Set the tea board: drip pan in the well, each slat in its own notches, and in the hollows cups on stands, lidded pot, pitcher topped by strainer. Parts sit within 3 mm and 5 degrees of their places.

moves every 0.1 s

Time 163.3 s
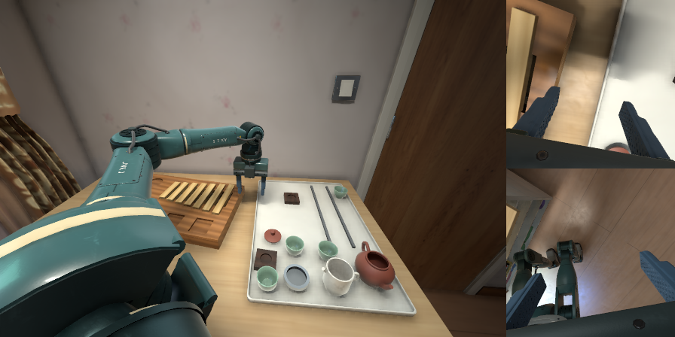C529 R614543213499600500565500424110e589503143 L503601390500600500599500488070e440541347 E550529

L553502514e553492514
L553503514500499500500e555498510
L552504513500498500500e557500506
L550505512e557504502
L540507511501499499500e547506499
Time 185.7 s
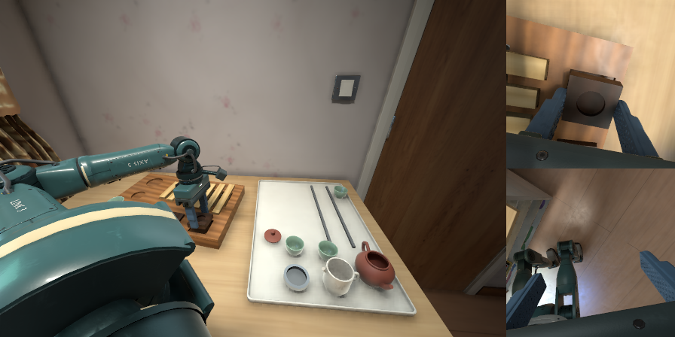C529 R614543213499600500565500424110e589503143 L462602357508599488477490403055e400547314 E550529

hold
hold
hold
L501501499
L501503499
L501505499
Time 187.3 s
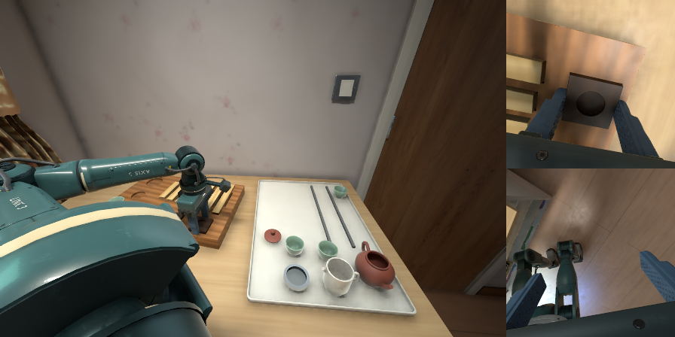C529 R614543213499600500565500424110e589503143 L462607357500600500477500403055e400546314 E550529

L500500500500500500510
L500500500500500500509
hold
hold
L500499500
L500492500
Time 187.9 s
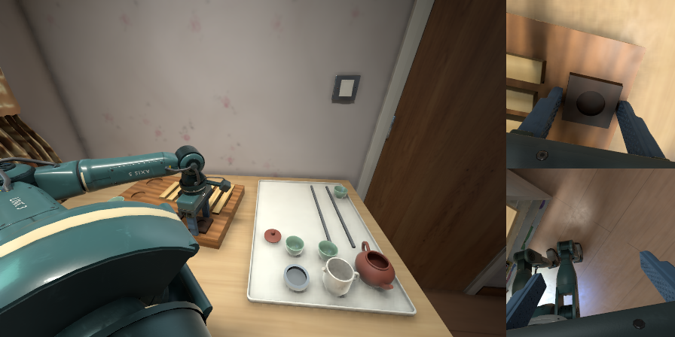C529 R614543213499600500565500424110e589503143 L462607357500600500477500403064e400546314 E550529

L502486499
L512486497500502500500e504503507
L525489495500504500500e511504517
L538493491500505500500
L547495489500507500500
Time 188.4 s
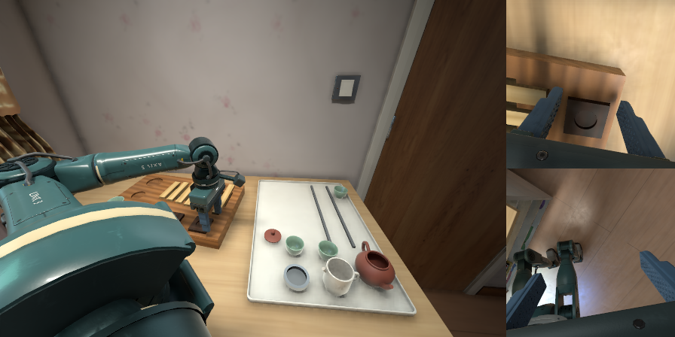C529 R614543213499600500565500424110e589503143 L474601354500600501471501404064e404547320 E550529

L551496488500509500500
L553496488500510500500
L552497488500509500500
L552497488500510500500
L551498488500510499500
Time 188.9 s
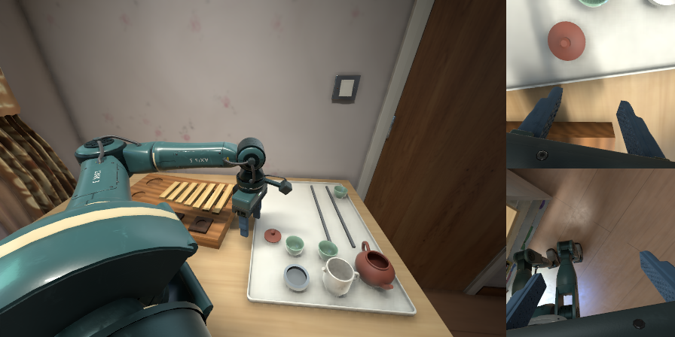C529 R614543213499600500565500424110e589503143 L503599347500600501454500411064e425545340 E550529

L552498488500510499500
Re500500500 L552499489500510499500e551495522
L553499488500511500500
L551499489500510500500
L552500488500509499500
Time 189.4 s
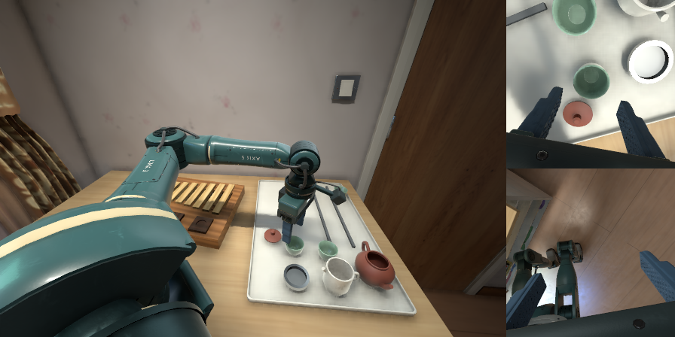C529 R614543213499600500565500424110e589503143 L531598341500600500438500421064e453543351 E550529

L551502489500509499500
L548503489500508499500
L537505492500506499500
L526506494500504499500
L513505498
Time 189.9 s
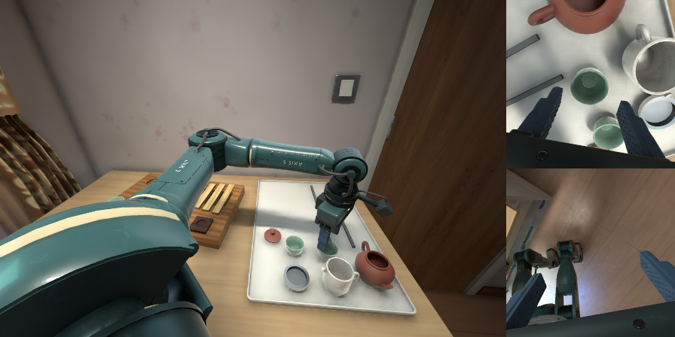C529 R614543213499600500565500424110e589503143 L550600336501600500430500428064e476544352 E550529

hold
hold
hold
L500513500
L500526500501500501500e502506500
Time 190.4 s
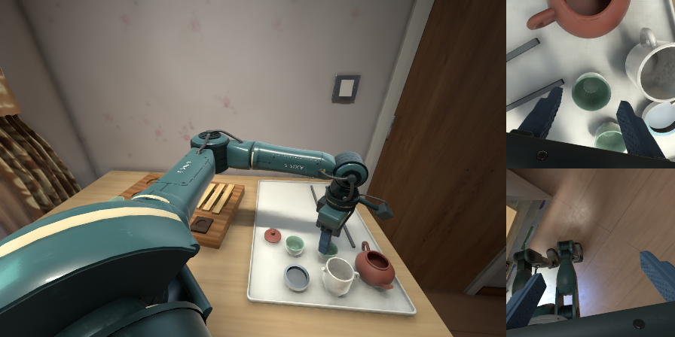C529 R614543213499600500565500424110e589503143 L551605336501600500430500429064e477545352 E550529

L499528500
L500520500500500500500
L500511500
hold
L500500500
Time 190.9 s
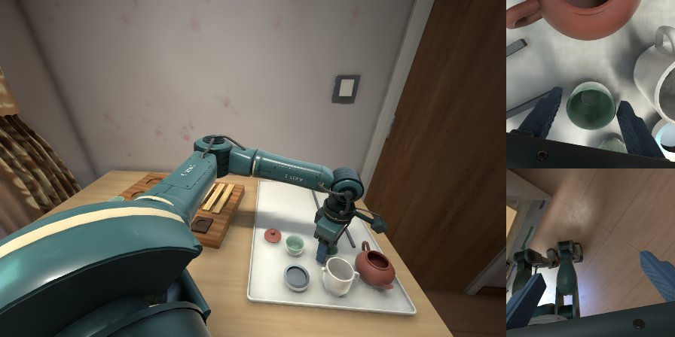C529 R614543213499600500565500424110e589503143 L551612336500600500430500429064e477548352 E550529

L500500500500500500475
hold
hold
hold
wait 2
L500498500
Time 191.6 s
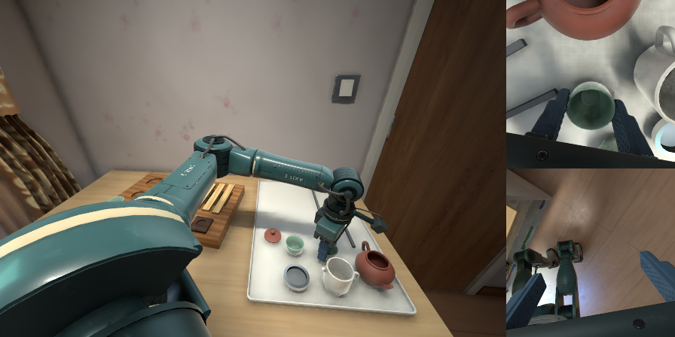C529 R614543213499600500565500424110e589503143 L551612336500600500430500429049e477548352 E550529

L500490500
L499479500
L497471500
L493467501
L478470505
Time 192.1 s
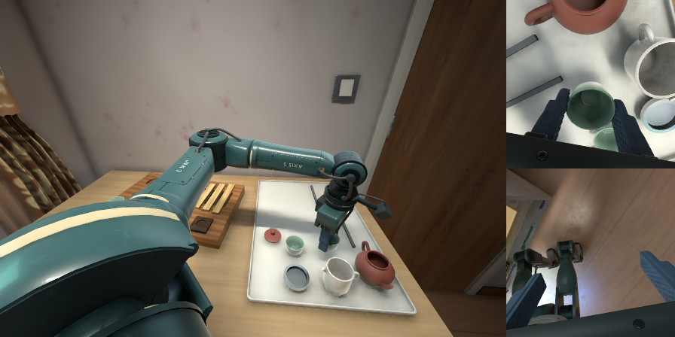C529 R614543213499600500565500424110e589503143 L550602336501600500430501429049e475544352 E550529

L462477509
L451484511
L449488511
L449492512
L448495512
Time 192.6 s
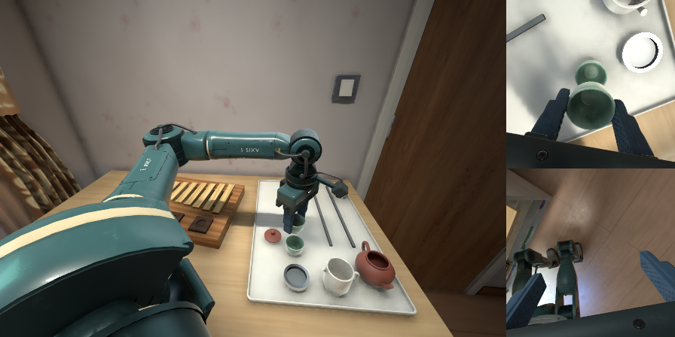C529 R614543213499600500565500424110e589503143 L525592342501600501430501429049e450542350 E550529

L448496512
L448497512500499500500
L449498511
L448499512
L448499512
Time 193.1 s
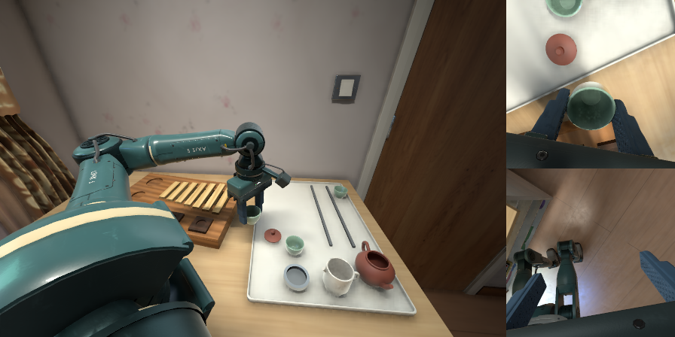C529 R614543213499600500565500424110e589503143 L500590348501600501431501428049e422544338 E550529

L448500512
Re500500499 L447501512e464508465
L448501512500499501500e471509466
L449501512e473508465
L449502512e477505466
